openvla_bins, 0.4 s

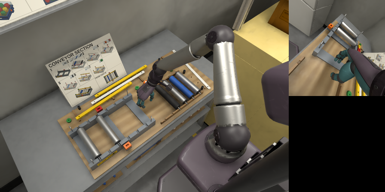R 15 37 1202, 8 51 86, -78 57 -26, 42, tips 15 18 124, 24 75 125, 6 76 125, -10 40 66, -22 38 59. Base. Camera 1130, -1 -56 -83

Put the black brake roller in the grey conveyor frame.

189 95 156 128 128 128 114 128 128 128 128 129 128 128 128 128 128 128 128 128 128 128 128 128 128
